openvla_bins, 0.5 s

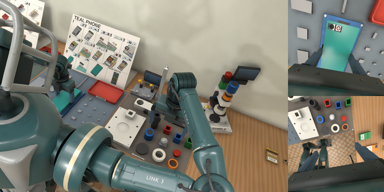R 83 107 790, -14 69 71, 91 38 -19, 110. L -398 3 1129, -14 69 71, 91 38 -19, 77. Base. Camera 1675, 14 -69 -71

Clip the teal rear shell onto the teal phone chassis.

128 128 128 128 128 128 255 127 135 135 128 128 128 156 128 128 128
